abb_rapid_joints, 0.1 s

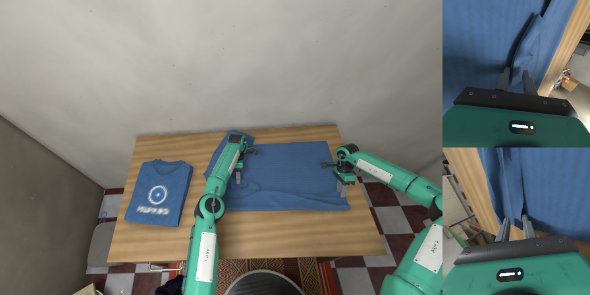R joints 99 57 -120 83 -64 99 -62, 510 -447 29, -57 9 -82, 81 -11 -58, 28. L joints 85 -9 -111 22 -60 111 -68, 670 19 31, -57 9 -82, -81 12 58, 28. Torso joints 548. Base. Camera 218 98 1049, 55 -2 -84, -16 -98 -8
T_ROB_R: MoveAbsJ [99.1,57.5,-120.4,83.0,-64.2,98.6,-61.6], vmax, fine, tool0;
T_ROB_R: g_MoveTo 27.6;
T_ROB_L: MoveAbsJ [85.4,-9.3,-111.0,21.6,-60.0,111.1,-67.5], vmax, fine, tool0;
T_ROB_L: g_MoveTo 28.4;
Set_torso [547.8];
Set_base [0.0,0.0,0.0];

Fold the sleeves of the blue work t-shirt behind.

T_ROB_R: MoveAbsJ [98.7,56.3,-120.1,80.9,-64.0,99.0,-62.4], vmax, fine, tool0;
T_ROB_L: MoveAbsJ [83.7,-14.2,-112.1,10.7,-61.4,113.8,-73.0], vmax, fine, tool0;
